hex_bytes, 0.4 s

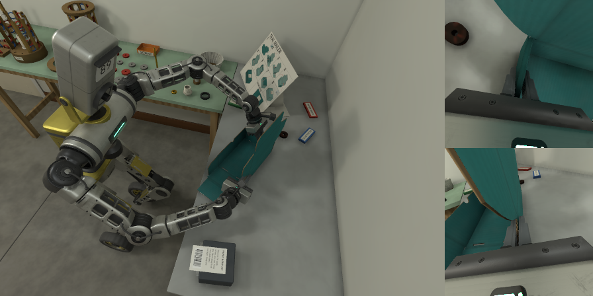R 165 852 517, 53 26 81, 84 -2 -55, 3. L 252 869 726, 40 87 -29, -57 -1 -82, 13. Base. Camera 907, 6 79 61, 100 -7 0

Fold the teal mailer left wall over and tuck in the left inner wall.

800800800800800800FFF8167F880D7FD806814E38800800800
